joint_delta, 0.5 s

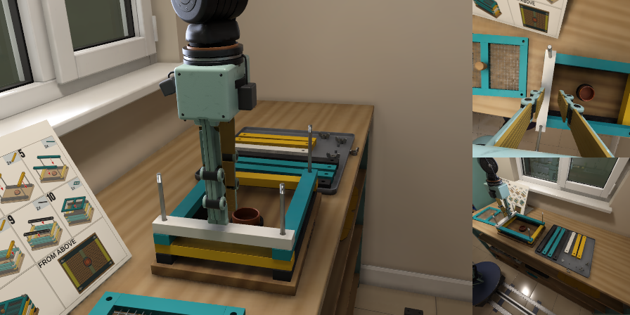R joints -1 36 135 0 10 -30, 570 11 138, 0 0 -100, 52 -85 0, 38. Torso joints 252. Base. Camera 31 433 492, 71 -60 -37, -66 -75 -5

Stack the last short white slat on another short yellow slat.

R587525404503572415500 B500500500
